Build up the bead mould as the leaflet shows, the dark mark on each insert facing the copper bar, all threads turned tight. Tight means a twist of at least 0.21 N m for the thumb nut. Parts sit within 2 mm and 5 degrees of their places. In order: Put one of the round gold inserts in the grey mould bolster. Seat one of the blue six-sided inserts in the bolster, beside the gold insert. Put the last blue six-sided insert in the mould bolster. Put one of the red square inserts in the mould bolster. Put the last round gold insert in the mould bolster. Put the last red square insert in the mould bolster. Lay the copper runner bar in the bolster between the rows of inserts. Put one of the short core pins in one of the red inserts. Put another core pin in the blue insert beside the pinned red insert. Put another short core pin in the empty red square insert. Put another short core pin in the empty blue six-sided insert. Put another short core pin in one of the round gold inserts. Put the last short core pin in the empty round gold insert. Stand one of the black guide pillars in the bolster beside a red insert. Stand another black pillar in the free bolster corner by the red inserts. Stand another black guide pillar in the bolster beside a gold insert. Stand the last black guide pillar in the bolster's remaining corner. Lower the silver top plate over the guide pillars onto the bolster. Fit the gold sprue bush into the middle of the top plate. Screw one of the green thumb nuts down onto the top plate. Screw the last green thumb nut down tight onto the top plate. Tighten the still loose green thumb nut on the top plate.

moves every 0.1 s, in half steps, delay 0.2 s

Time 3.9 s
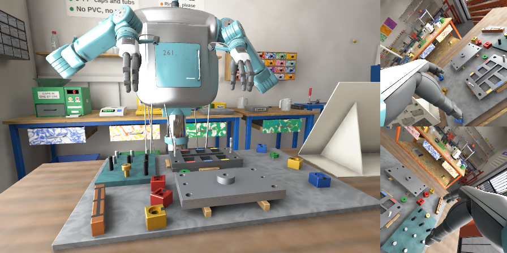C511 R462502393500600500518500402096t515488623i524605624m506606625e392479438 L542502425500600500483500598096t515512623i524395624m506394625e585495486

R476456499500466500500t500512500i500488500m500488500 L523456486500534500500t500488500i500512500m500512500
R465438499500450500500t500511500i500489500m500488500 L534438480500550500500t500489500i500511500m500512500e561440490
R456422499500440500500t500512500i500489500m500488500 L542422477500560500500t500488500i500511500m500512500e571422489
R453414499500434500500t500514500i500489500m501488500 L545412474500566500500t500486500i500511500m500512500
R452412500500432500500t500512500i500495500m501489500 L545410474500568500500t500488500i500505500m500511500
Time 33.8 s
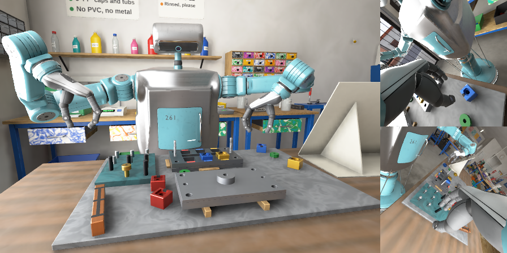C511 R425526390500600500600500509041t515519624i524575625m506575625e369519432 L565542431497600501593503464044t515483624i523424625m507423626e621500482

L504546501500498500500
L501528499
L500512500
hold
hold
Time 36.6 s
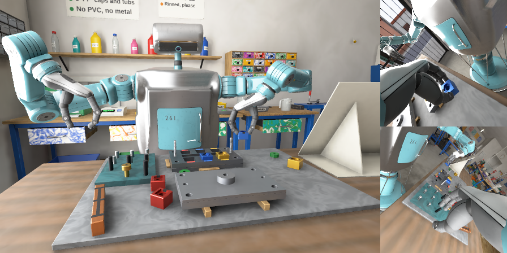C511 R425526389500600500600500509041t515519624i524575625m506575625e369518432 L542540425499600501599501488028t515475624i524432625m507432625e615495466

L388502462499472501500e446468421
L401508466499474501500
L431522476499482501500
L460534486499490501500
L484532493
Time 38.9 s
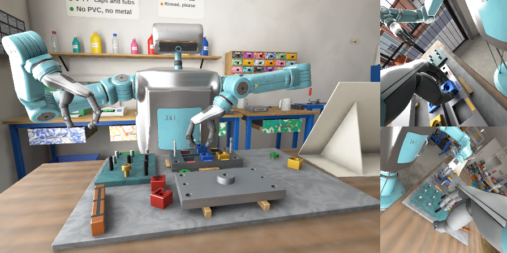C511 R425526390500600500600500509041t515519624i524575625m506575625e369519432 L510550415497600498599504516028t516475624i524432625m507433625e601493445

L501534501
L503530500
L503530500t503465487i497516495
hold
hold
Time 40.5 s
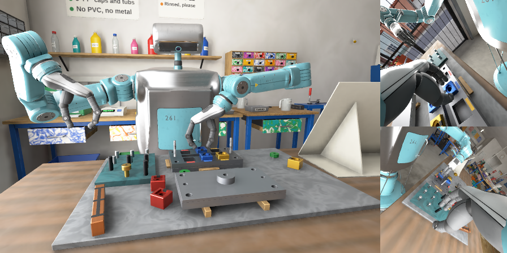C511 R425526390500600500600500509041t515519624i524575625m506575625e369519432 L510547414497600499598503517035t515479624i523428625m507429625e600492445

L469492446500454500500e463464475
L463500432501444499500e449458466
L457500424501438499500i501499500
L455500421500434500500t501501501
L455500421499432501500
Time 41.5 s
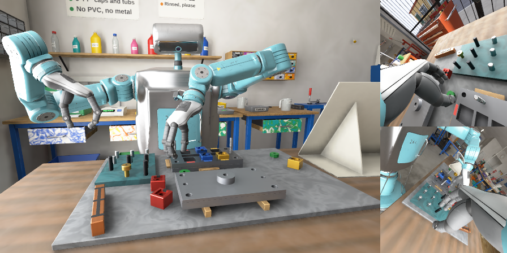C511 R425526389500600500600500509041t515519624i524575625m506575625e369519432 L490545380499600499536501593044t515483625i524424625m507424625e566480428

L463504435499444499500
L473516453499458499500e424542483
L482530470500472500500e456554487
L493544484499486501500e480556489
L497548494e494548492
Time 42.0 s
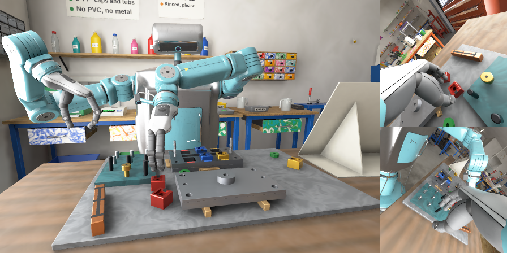C511 R425526390500600500600500509041t515519624i524575625m506575625e369519432 L481547365500600498493502600044t515483625i524424625m507424625e545488423

L500534500e503540494
L501518501500500500500e501526496
L501508499e501512499
L501504499e503506500
hold
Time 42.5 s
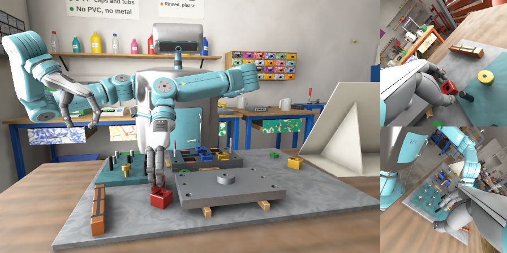C511 R425526390500600500600500509041t515519624i524575625m506575625e369519432 L481555364500600498491502600044t515483625i524424625m507424625e545496422

hold
hold
L500500500500498500500t500494500i500505500m500505500
L500500500500496500500e500510500
Lm500505500e499516499
Lt500495500i500504500m500505500
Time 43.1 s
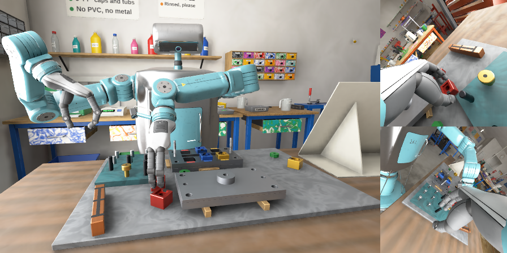C511 R425526389500600500600500509041t515519624i524575625m506575625e369519432 L481555364500600497490503599037t515479625i524427625m507428625e545497422

Lt500495500i500504500m500505500e501512499
Lt500498500i500504500m500502500
Lt500495499i499501500m499502499e503516500
Lt501486497i499505499m499506498
L500498500t502477493i498509497m499510496
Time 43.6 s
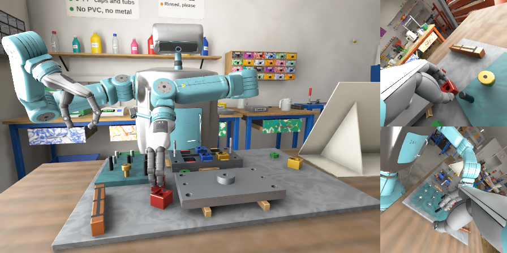C511 R425526389500600500600500509041t515519624i524575625m506575625e369519432 L481555364500600498490502599031t515477625i524431625m507431626e545501422

L500494500t502475492i499511497m500512496
L500478500i499512497m500513496
L501460504
L509448514t501477493
L517446528500498500500
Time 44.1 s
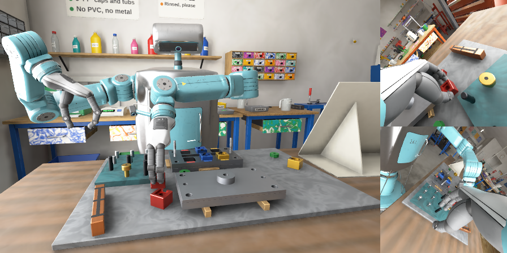C511 R425526389500600500600500509041t515519624i524575625m506575625e369519432 L481550364500600497490503599028t516474624i524431625m507431626e545499422

L531462556501496499500
L547484580501494499500
L555498597500494500500e574486511
L557500602500494500500e572482515
L551502590501494499500e554486514
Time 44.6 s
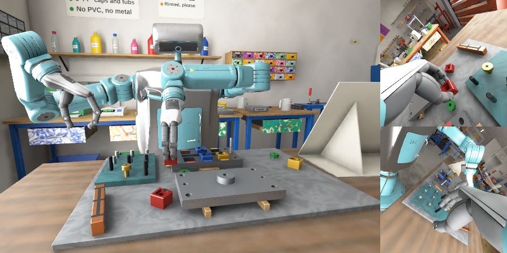C511 R425526389500600500600500509041t515519624i524575625m506575625e369519432 L490543380500600497486503599028t515475624i524431625m507431626e559494423

L541504572e540496511
L526514542503496500500e524502507
L511520520503498500500
L501520507
L500514503
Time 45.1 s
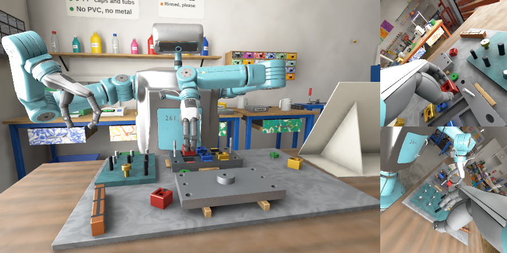C511 R425526390500600500600500509041t515519624i524575625m506575625e369519432 L500545396500600497483503598028t515475624i524431625m507431626e569493426

L500506500
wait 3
L500500500
hold
hold
L500504500499500499500t503468488i498516495m499517493
L500508500499502496500t503466487i498517495m499518492
L499514501
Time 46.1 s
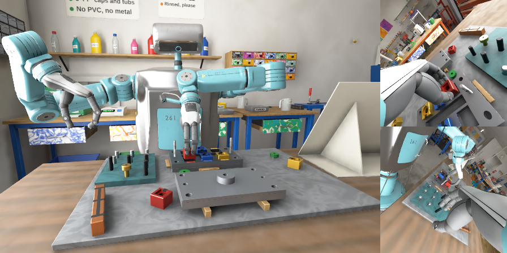C511 R425526389500600500600500509041t515519624i524575625m506575625e369519432 L500547396501600498483502598028t515474624i524431625m507431626e568494425

L500518500
L500520500
L500524500
L501530501
L501534501
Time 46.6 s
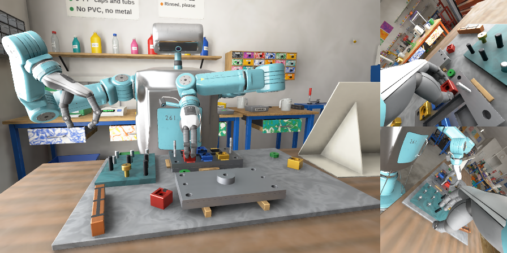C511 R425526390500600500600500509041t515519624i524575625m506575625e369519432 L500550396502600496484504599028t515475624i525432625m508432625e568496425

L501536501t504465486i497516495
L501534501
L501528501
Lm498516494
hold
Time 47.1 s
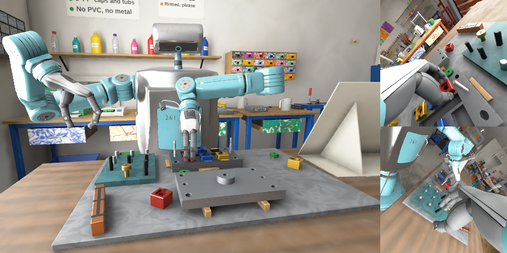C511 R425526390500600500600500509041t515519624i524575625m506575625e369519432 L499552396502600496484504599028t514475624i524432625m507432624e568498425

L504528501
L504528501
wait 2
L504514501t502482495i499508498m500509498
L504504501t500499500i500501500m500501500
L504502501t500501500i500499500m500499500
L503500503t500501500i500498500m500499500
L503482503t500501500i500498500m500498500
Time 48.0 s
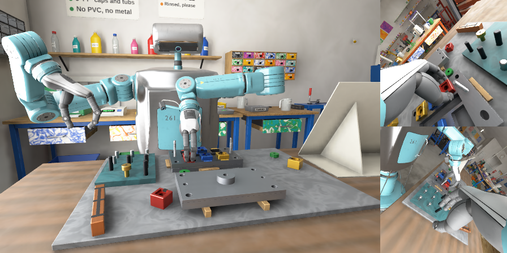C511 R425526389500600500600500509041t515519624i524575625m506575625e369519432 L499552396502600497484503599031t515477624i524431625m507431625e568497425

L500466506t499502500i500498500m500498500e500474503
L494466523503500503500t500505500i500495500m500495500
L490482538504500504500i500496500
L494498531506500503500t501503500i500498500m500498500
L497512517
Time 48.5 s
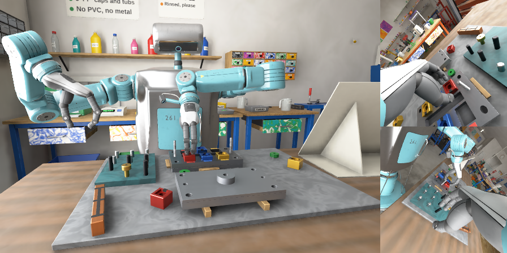C511 R425526390500600500600500509041t515519624i524575625m506575625e369519432 L499546400501600498484502599040t514480624i524425625m507425625e568494425

L500522506
L499528501
L500534503m500499501
L500538503m500498502
L500536503m500497503
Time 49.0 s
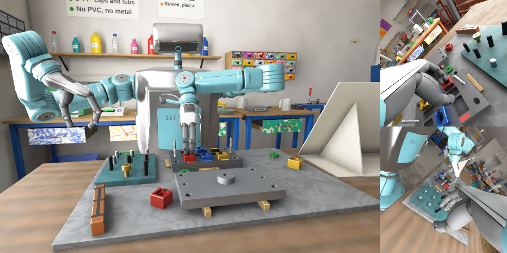C511 R425526390500600500600500509041t515519624i524575625m506575625e369519432 L498549402500600498483502599040t515481624i523426625m506427623e567496425

Li501498501
Lm500496504
Li501497502m501495504
Lm501494504
hold
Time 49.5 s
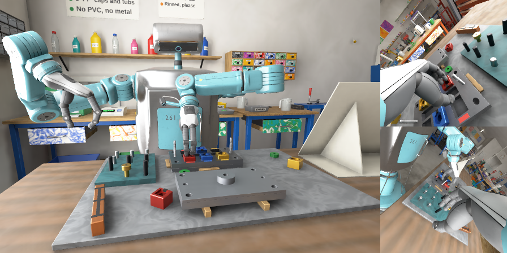C511 R425526390500600500600500509041t515519624i524575625m506575625e369519432 L499549402500600496483504598039t515481624i523427625m506428624e567496425

L499530504i501496501m501493503
Lm501493503
Li502496501m501492503
L499522501t500501500i502494501m501490503
L499508501
L499492501i502494501m501490503
L499476499m501491503
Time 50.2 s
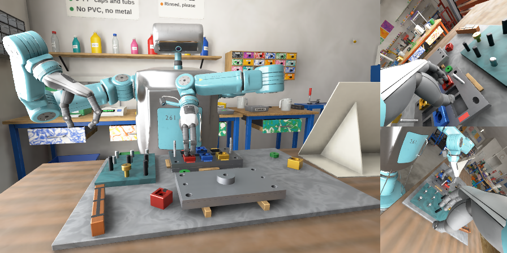C511 R425526390500600500600500509041t515519624i524575625m506575625e369519432 L499549403501600497483503599042t515482624i524424626m506426625e567496425

L507456499503498503500i499501500m500496501e510470507
L521438499501496501500i498504499m499505498
L545442497500490500500m499507497
L574466494500484500500e554460531
L599488491500478500500e576466542
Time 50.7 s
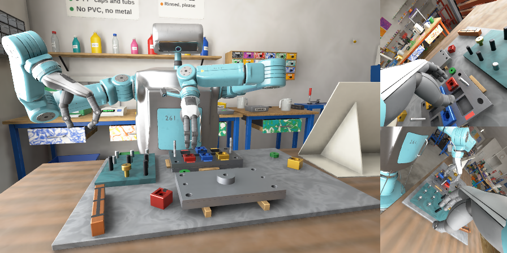C511 R425526390500600500600500509041t515519624i524575625m506575625e369519432 L501539402500600500482500598046t515482624i524422626m507419627e572489427

L616496491499476499500
L622500491500474497500
L623500490500472497500
L622502491500472500500e578512563
L622502491500474500500e571510568
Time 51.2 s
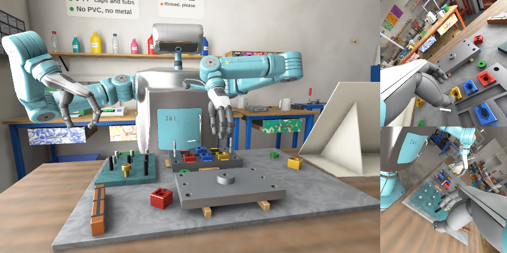C511 R425526389500600500600500509041t515519624i524575625m506575625e369519432 L529536400501600499462501592044t515483624i524424625m506423625e593487440

L622500491499474499500e564510569
L623500490499474499500e554512568
L620508490499474499500
L613524491499474499500
L592542493499478499500
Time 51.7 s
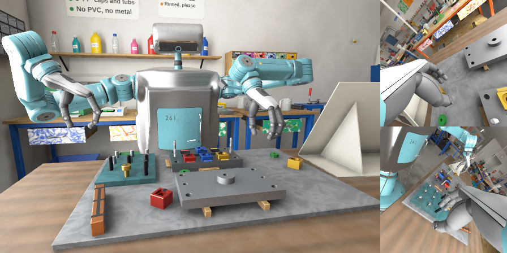C511 R425526389500600500600500509041t515519624i524575625m506575625e369519432 L561536397501600499440502580044t515483624i524424625m506423625e610490458

L565560494500486497500
L537568497500492497500
L516564499
L503548500
L500528500
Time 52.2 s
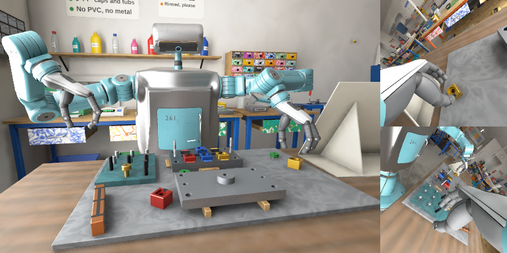C511 R425526389500600500600500509041t515519624i524575625m506575625e369519432 L580549395502600499430502571044t515483624i524424625m506423625e615498464

L500512500
hold
hold
hold
hold
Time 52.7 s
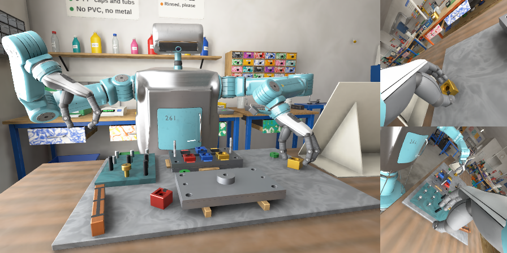C511 R425526389500600500600500509041t515519624i524575625m506575625e369519432 L580555395502600498430503571044t515483624i524424625m506423625e615500464

hold
L500500500500498500500t500496500i500505500m500505500
hold
L500500500499498501500t500496500i500505500
Lt500496500i500505500m500505500
Lt500496500i500505500
Lt500496500i500505500m500505500
Lt500499500i500501500m501500500
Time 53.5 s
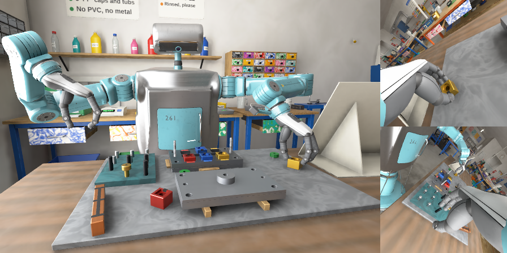C511 R425526390500600500600500509041t515519624i524575625m506575625e369519432 L580555395502600498429503570032t515478624i524431626m506430625e615500464

Lt501490498i500504499m500503499
Lt502481495i499508497m500507497
L499494499t502476493i499511497m499511496
L497480500500504500500
L496460501501510499500t502477493i498513497m499512496
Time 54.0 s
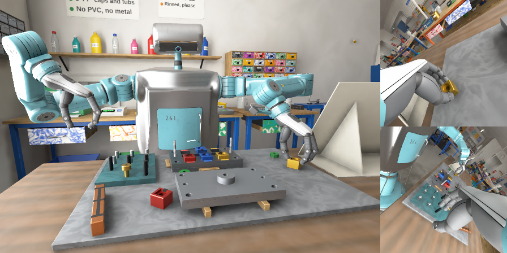C511 R425526389500600500600500509041t515519624i524575625m506575625e369519432 L580554395502600498429503570029t515475624i524432625m507431625e615500464

L487438504503526500500
L479418507501540501500
L470412510500554500500
L466420511501564499500
L465444513501568499500e511482537
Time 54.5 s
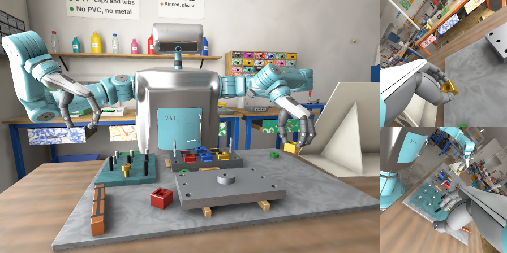C511 R425526390500600500600500509041t515519624i524575625m506575625e369519432 L576538397501600498451502587028t515475624i523432625m506432625e617495469

L465470513503568500500
L465488513503568500500
L465498513501568501500
L465500513501568501500
L465500513503568500500
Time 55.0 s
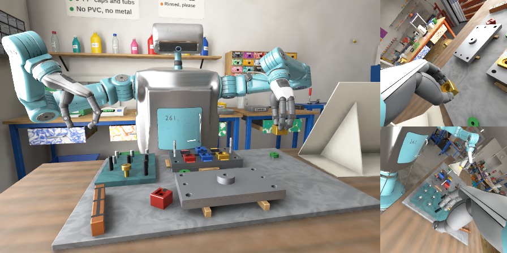C511 R425526389500600500600500509041t515519624i524575625m506575625e369519432 L566530400501600499510501599028t515475624i523432626m506432625e619494477

L465500513501568499500
L465500513500568500500
L465500513501568501500
L463500511501568501500e490498470
L463500511501568501500e489498466
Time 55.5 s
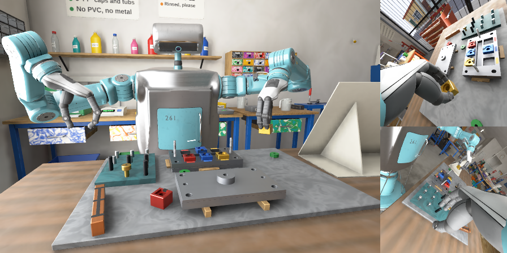C511 R425526390500600500600500509041t515519624i524575625m506575625e369519432 L557529404501600500566499575028t515475624i523432626m506432625e619496475

L465500513500570500500e486500460
L465502513500570500500
L465500513500568500500
L463500511501568501500
L463500511503568500500
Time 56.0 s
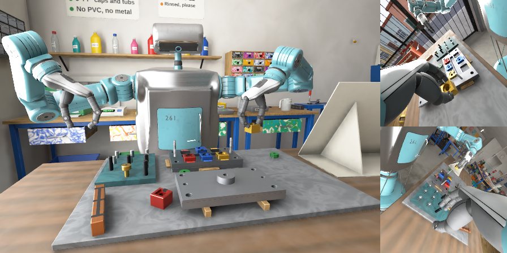C511 R425526390500600500600500509041t515519624i524575625m506575625e369519432 L547530407500600500597499522028t515475624i523432626m506432625e614496464

L465500513500568500500e465498442
L463500514500568500500
L463500514501568501500
L463500511501568501500
L463500511501568501500
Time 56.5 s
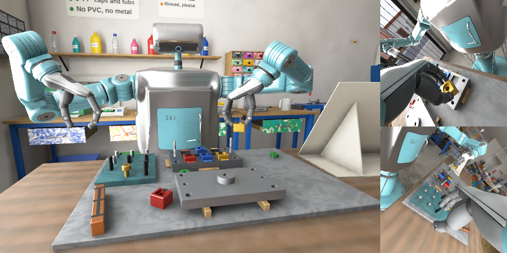C511 R425526390500600500600500509041t515519624i524575625m506575625e369519432 L538530411500600501592500461028t515475624i523432626m506432625e604497449

L465502513501568501500e445496448
L465510513500568500500
L465520513500566500500
L465544513501564501500
L467562510500560503500e448528465
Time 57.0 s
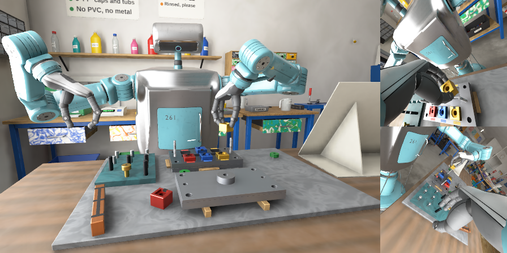C511 R425526390500600500600500509041t515519624i524575625m506575625e369518432 L528532415500600502552502415028t515475624i523432626m506432625e590498435

L475564509499546501500e462518476
L482554507500532500500e475504486
L490536504500516500500e487500493
L499518501500506500500
Lt501477493m500510496
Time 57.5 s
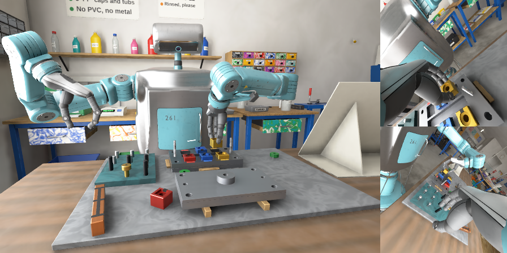C511 R425526390500600500600500509041t515519624i524575625m506575625e369519432 L522546417500600503517503402028t515475624i523432626m506432625e580502429

L500502500
hold
hold
hold
L501500501500498500500t503469489i499516495m499515495
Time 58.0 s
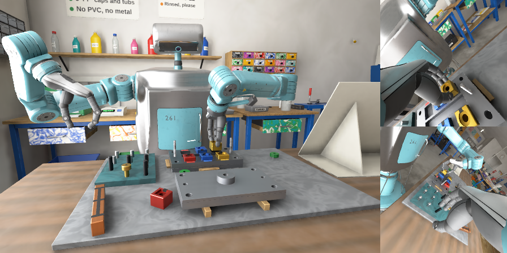C511 R425526389500600500600500509041t515519624i524575625m506575625e369519432 L522547417500600503517503401028t515475624i523432625m506432625e580503429

L503504500501498499500t503467488i498518494m499516494
L503512500t503466487i498519494m499517494
L500518500
L500520500
L500524500
L501530499
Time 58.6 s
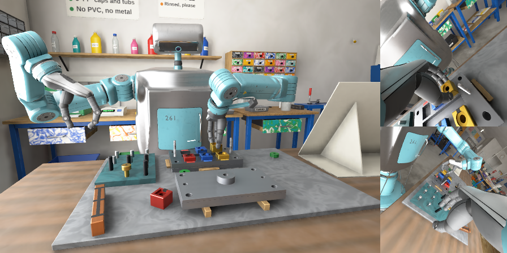C511 R425526390500600500600500509041t515519624i524575625m506575625e369519432 L523549417500600503518503402028t514475624i524433625m506432625e580504430

L501532499
L501534499
L501532499
L501526499
hold
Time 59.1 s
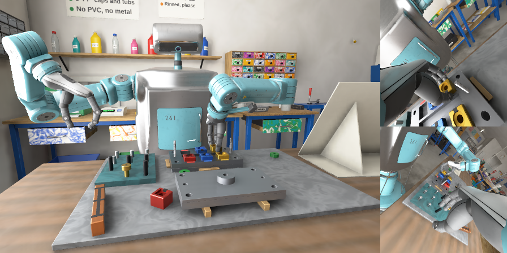C511 R425526390500600500600500509041t515519624i524575625m506575625e369519432 L523552417500600503518503402027t514475624i524433625m506432625e580506430

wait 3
L501514499t502482495i499509498m500509497
L501502499t500499500i500501500m500501500
L501500499t500501500i500499500m500499500
L501500499t500501500i500499500m500499500
L501488499t500502500i500498500m500498500
